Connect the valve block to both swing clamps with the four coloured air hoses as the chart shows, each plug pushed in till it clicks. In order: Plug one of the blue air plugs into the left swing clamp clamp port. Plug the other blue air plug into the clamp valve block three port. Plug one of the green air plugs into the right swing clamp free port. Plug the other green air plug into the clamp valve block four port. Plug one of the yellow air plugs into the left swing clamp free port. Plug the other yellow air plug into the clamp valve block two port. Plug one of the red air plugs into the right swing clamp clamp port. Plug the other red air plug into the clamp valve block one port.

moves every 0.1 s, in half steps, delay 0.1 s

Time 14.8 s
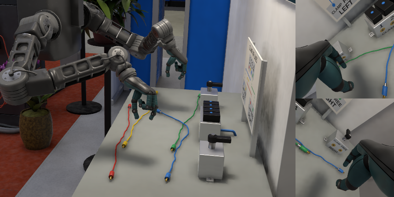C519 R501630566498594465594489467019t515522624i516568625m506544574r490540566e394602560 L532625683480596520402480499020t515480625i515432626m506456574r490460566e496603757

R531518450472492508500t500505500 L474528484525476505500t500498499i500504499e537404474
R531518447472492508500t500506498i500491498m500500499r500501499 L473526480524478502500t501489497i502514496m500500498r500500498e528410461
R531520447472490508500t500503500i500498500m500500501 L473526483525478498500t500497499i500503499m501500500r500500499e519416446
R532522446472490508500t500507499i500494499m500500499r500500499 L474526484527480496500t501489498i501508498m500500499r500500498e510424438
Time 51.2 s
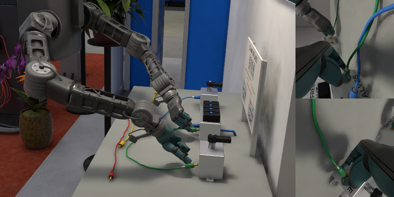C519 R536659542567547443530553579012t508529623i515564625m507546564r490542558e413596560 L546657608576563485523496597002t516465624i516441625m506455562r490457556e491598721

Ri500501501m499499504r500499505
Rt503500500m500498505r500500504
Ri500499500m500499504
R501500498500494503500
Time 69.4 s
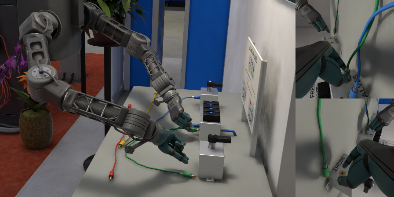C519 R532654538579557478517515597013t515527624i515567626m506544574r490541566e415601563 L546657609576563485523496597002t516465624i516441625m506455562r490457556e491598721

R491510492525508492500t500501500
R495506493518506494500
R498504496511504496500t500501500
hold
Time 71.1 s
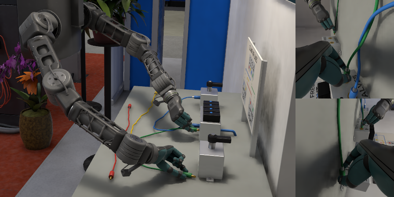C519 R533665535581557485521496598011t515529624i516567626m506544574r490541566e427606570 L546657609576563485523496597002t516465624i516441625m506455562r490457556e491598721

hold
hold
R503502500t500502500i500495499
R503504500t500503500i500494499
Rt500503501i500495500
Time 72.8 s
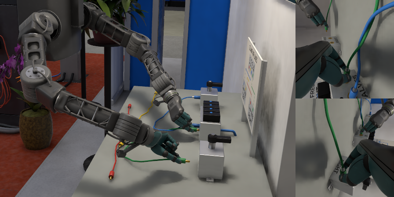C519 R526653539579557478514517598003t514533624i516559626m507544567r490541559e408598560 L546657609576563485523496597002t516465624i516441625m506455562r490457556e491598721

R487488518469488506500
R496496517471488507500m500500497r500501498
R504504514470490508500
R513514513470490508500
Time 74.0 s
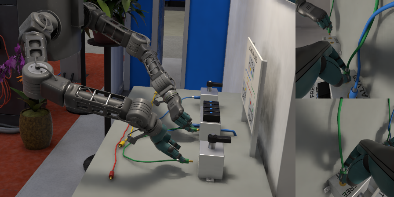C519 R531657543578553468499553584004t514533624i516559626m507545563r490543556e412596560 L546657609576563485523496597002t515465624i516441625m506455562r490457556e491599721

R523506498
R524504499
R514500499
R510500498
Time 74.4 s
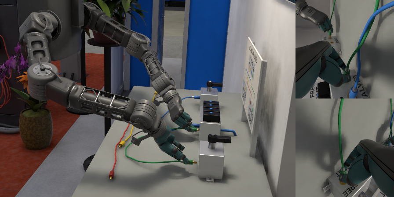C519 R534658543578553468499553585004t514533624i516559626m507545563r490543556e416598562 L546657609576563485523496597002t515465624i516441625m506455562r490457556e491599721

R508500496
R508500499499502502500
R509498502499504502500
R506498502500504500500
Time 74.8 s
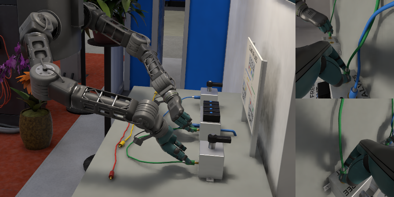C519 R536658542578554467499554584004t514533624i516559626m507545563r490543556e418598562 L546657609576563485523496597002t515465624i516441625m506455562r490457556e491599721

R506498499500504500500
R504498498
Re504492498
Rt504517494i503483493
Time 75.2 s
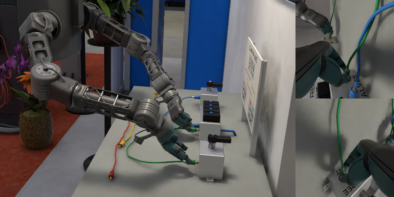C519 R536658543577554465501554584004t514533624i516559626m507545563r490543556e418597562 L546657609576563485523496597002t515465624i516441625m506455562r490457556e491598721

Rt503515495i502484494
Rt503516495
Rt503514496i502486495
Rt503519494i503482493 L504500498
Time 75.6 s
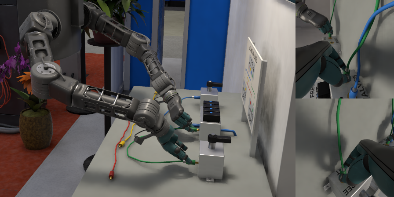C519 R536658542577554465501554584004t514533624i516558625m507545563r490543556e418597562 L546657609576563485523496597002t515465624i516441625m506455562r490457556e491598721

R513496500500504500500t504522492i504479491 L511500499498496496500
R520494501500508497500t504525490i505476489 L520500498499492494500
R524490499500508497500t504522492i504479491 L526498500499494494500
R524490496t503525490i504476489 L530494502
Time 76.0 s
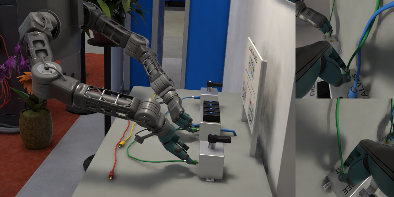C519 R538658543575554462504554584003t515534624i516558625m507545563r490543556e420597563 L548657608578562487520496598002t515465624i516441625m506455562r490457556e489599720

R527488496t503528488i505473487 L533492504
R529486496t504531486i505471485 L539490504
R535484495 L545490506
R538482495t503530487 L547490506
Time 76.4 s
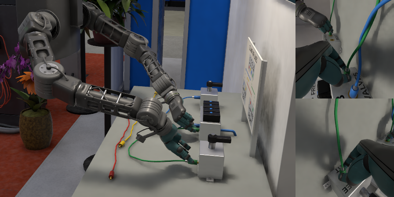C519 R539658542575555462504554584002t516534624i516558625m507545563r490543556e422597564 L549657608577562486520496598002t516465624i516441625m506455562r490457556e489598719

Ri506470485 L543490507
L540490508t502469485i505529486
R519490495 L527494505
R508496496 L512500502
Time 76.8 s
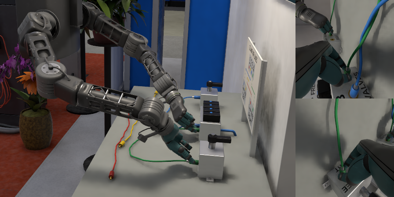C519 R539658542575555462504554584003t517534624i516558625m507545563r490543556e423597564 L549656608577562486520496598002t517465624i517441625m506455562r490457556e489598718

R501500498 L501502498
R496504499 L496504499
L496502499
hold
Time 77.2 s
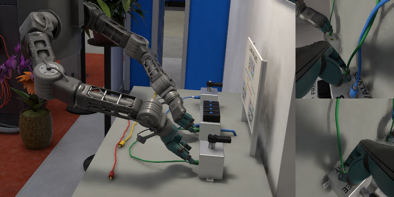C519 R539658542576553462505554584003t515534624i516558625m507545563r490543556e420598563 L549657608578561487519496598002t516465624i517441625m506455562r490457556e489600720

Rt502524490i504477490
Rt502516494i503485494m500500499r500501499
Rt501514495i502487495 Lt505469485
hold
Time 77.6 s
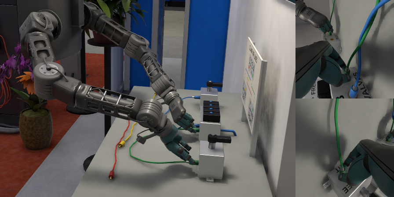C519 R539658542576553462505554584004t515533624i516559625m507545562r490544555e420598563 L549657608578561487519496598002t516465624i517441625m506455562r490457556e489600719

R496502499r500500501
hold
R496502499
Rt503518494i502483493m500500501
Rt504521493i503480492
Rt504524490i504477490
Rt502512496i502488496 Lt502483494i502516494
Rt499500500i499500500m500500499 Lt499500500i500501500
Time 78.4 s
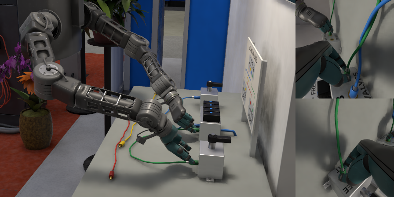C519 R539658542576553462505554584003t515533624i517558625m507545563r490544556e420598563 L549657608578561487519496598002t516466624i517441625m506455562r490457556e489600719

R494502501t500497500i498502500 Lt500502500i500498500
Rt500496500i499504500 Lt500503500i500496500
Li500496500
Rt500499500m500500501 Li500498500
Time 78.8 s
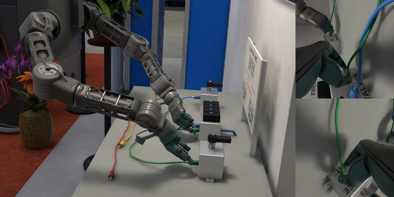C519 R538659542575553462505554584009t514530624i515562625m507545562r490544556e419598563 L548657608578561487519496598008t515470625i516438625m506455562r490457556e489600719

Ri500502500m500500504r500498504
Rt501500500m500497506r500499505 Li500501500
R496490505500502500500m500500506r500499505 L494492501500496500500
R486474514503508497500m500500504r500499505 L482474500500492500500
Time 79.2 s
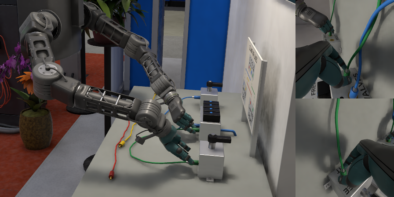C519 R538658543575553461505554584010t515529624i515564626m507543567r490542561e419597563 L548656608579561488518496598008t515470624i516437625m506455562r490457556e489600720

R472464524505516494500m500500502r500499504 L470462517500484500500t500502500i499500500m500501504r500502504
R461466535506524492500m499500502r500498504 L464458546500476500500t500501500i499499500m500502507r500503506
R457474542508528491500m499500502r500499502 L469468575498472499500m500501508r500503507e522516570
R460482542508530491500m500500502 L476480592498472499500m500500504r500501505
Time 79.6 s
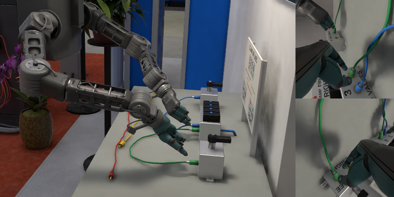C519 R532651548572551453519551584010t515529624i515564626m506543570r490540565e410594559 L542649614579561497506496600009t515471624i516436625m506457568r490459561e491602725

R464488537509530489500m500500502 L482490597498472499500m500500502r500500504
R464490537509532489500m500500502 L482492597497474500500m500500502
R461492540509532489500m500500502 L479496597500474500500
R463492542510532488500m500500502 L481496598500472500500m500500502e500512565
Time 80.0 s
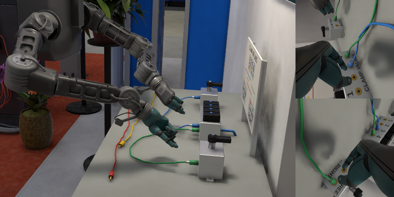C519 R523649555564549440541544580010t515529624i516564626m506543572r490540566e400589556 L537646635579561511487499599009t515471624i516436625m507457571r490460565e494606742

R462494539510532488500 L482494597500472500500m500500502e500508562
R462492539509534489500e477500499 L482494597500472500500e496510561
R461492538509534489500 L482496600500472500500e493510562
R461492538507534488500 L483496598500472500500i500499500m500499501e491508560
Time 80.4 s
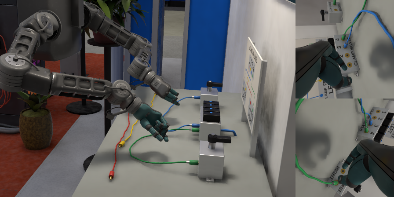C519 R513647564551549429564533569010t515529624i516564626m506543574r490540566e392589555 L532645659575561527466500594009t515471624i516436625m507457573r490460566e493609759

R462496539507532488500 L482498597500472500500e488508558
R462496539509532489500 L482498597500474500500e485506558
R462498539509534489500 L482502600500474500500e484504560
R462500539509534489500 L482504600500472500500e483504558
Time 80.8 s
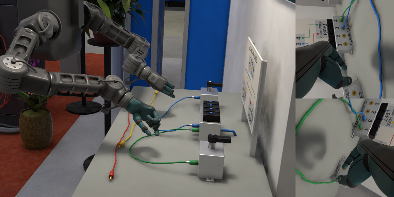C519 R505646572537550422581524553010t515529624i516564626m506543574r490540566e391592556 L528644679568561540449501586010t515471624i516435625m507456574r490460566e490610772

R462502539507532488500 L481506598500472500500e481504557
R461502538507532488500 L482504597498474499500e478500557
R461506538508534491500 L483506598498474499500e476496560
R462506539508534491500 L483506598500474500500
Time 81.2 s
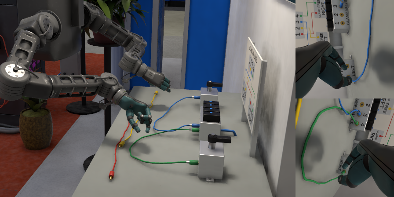C519 R496646580522553418593514533010t515529624i516564626m506543574r490540566e391599559 L524645701560562551433503575010t515471624i516435625m507456574r490460566e485610785

R462504539507532488500 L483506598500474500500
R461504538507532488500 L482504597500474500500
R462506536508532491500 L481504598500472500500
R466508534508532491500 L483504598500472500500e471478559
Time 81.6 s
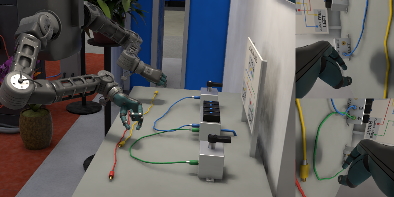C519 R487647588507556418599505511010t515529624i516564626m506543574r490540566e393609564 L519646722549562561421503561010t515471624i516435625m507456574r490460566e478608798

R470514530509534489500 L486510595498472499500
R473526527509534489500 L485522589498470499500
R481534520506528492500 L488532568500472500500
R491534508504522493500 L496538533500476500500
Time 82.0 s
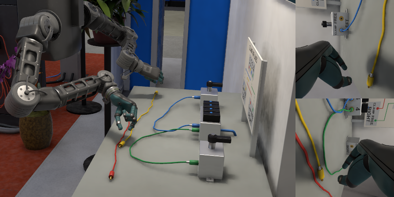C519 R481651593494561421599498490010t515529624i516564626m506543574r490540566e394617569 L516649739537563568411504545010t515471624i516435625m507456574r490460566e473605806

R500524500501514496500 L501532506500484500500
R503512497 L501518496
hold
hold
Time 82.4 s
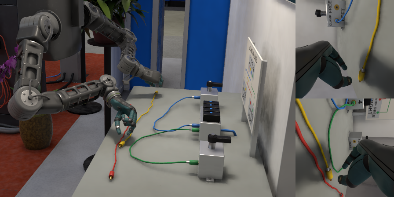C519 R481656593489562423598495482010t515529624i516564626m506543574r490540566e395622573 L516654741531563571407504537010t515471624i516435625m507456574r490460566e472608805

hold
hold
hold
R503498500
hold
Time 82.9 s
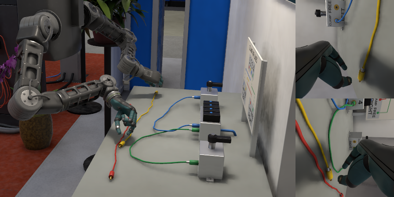C519 R481656593489562422598496482010t515529624i516564626m506543574r490540566e396622573 L516654741531563571407504537010t515471624i516435625m507456574r490460566e472608805

hold
hold
R498506499503500500500 L499508502
R498512496 L499516504
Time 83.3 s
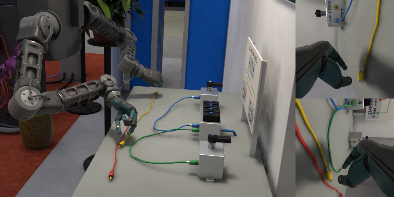C519 R481656593489563423598496482010t515529624i516564626m506543574r490540566e395622573 L516655741531563571407504537010t515471624i516435625m507456574r490460566e472608805

R495520493 L498524506
R495524493501498498500 L499528507
R495526493 L499532507
R497526495503498500500 L499532504
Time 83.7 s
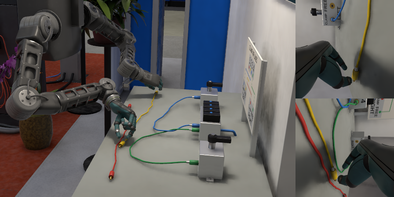C519 R480661592490564423598495483010t515529624i516564626m506543574r490540566e393622573 L515661743531563571407504537010t515471624i516435625m507456574r490460566e470609806

R498520496 L499526502
R501514498 L500518500e501500498
R500508500 L500510500e504496501
L502502501498500499500
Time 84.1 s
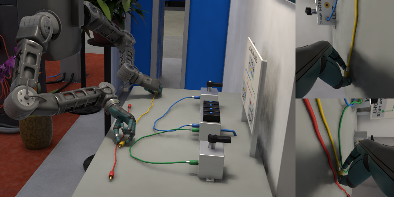C519 R480664591490564424598495483010t515529624i516564626m506543574r490540566e392622573 L515665743531563571407504537010t515471624i516435625m507456574r490460566e470610805

hold
hold
R505500497500498500500
R511500496
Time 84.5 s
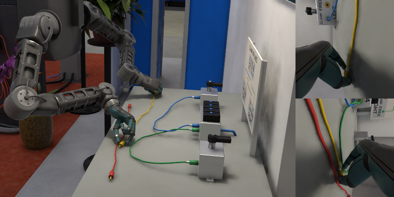C519 R480664592490564424598495483010t515529624i516564626m506543574r490540566e392622573 L515665743531563571407505537010t514471624i516435625m507456574r490460566e470610805

R514498496500496500500 Lt501500500
R514498496500494500500
hold
hold
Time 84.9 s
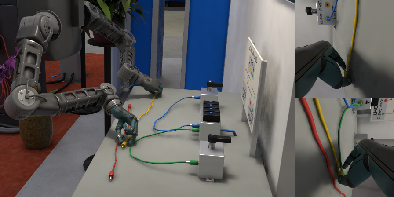C519 R483664591493564424599496487010t515529624i516564626m506543574r490540566e393621572 L515665743531563571407505537010t514471624i516435625m507456574r490460566e470610805

R496504502 Lt502500500
R493508502
R493510502
R497508500
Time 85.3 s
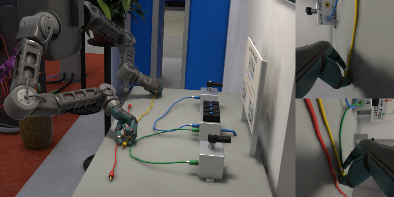C519 R482665591493564424599495487010t515529624i516564626m506543574r490540566e392621572 L515665743531563571407505537010t515471624i516435625m507456574r490460566e470610805

hold
Lt502501500
R500502500
Rt501500501
Rt501504501i500495500 Lt501496500i500504500
L498502499
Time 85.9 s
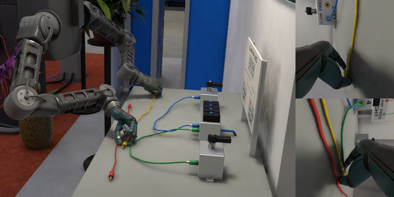C519 R482665591493564424599495487010t514529624i516564626m506543574r490540566e392621573 L515665743531563571407505537010t515471624i516435625m507456574r490460566e470610805

R500502500t501506500i500494500 Lt500495500i500505500
Rt502507500i501494500 L500502500t500496500i500505500
Rt502508498i501493498 Lt501498500i500501500
Rt504520493i503482493m500500498r500500498 Lt502489497i502511496m500500499r500500499
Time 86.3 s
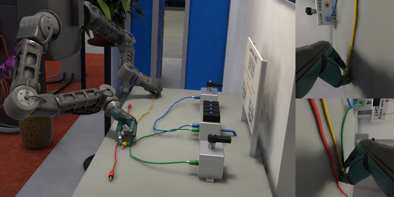C519 R482666591493564424599495487004t513533625i516559626m506543574r490540566e392622573 L515665743531563571407505537005t514468625i515439626m507456574r490460566e470610805

Rt505531486i505472485m500500497r500500497 Lt504479492i504520491m500500497r500500497
Rt505526489i505477489m500500497r500500497
Rt505526489i505475488m500500497r500500497 Lt503485495i502514495m500500497r500500497
Rt504524490i504477489m500500497r500500497 Lt503482493i502517493m500500497r500500497
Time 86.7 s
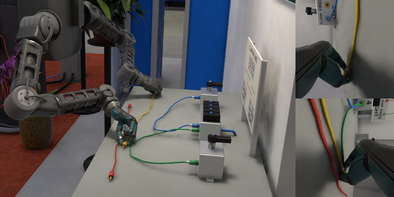C519 R482666591493564424599495487002t513534624i516559625m506543571r490540562e392621573 L515665743532563571407505537002t514466624i517441625m507456571r490460562e470610805

Rt504516495i503485494m500500497r500500497 Lt503479492i502520492m500500497
Rt503518494i502483493m500500497r500501497 Lt503486495i502513495m500500497r500500497
Rt505521492i501480491m500500497r500501497 Lt503487496i502512496m500500497
R500500500t505520493i503481493m500500497r500501497 L499498502m500500497r500499497
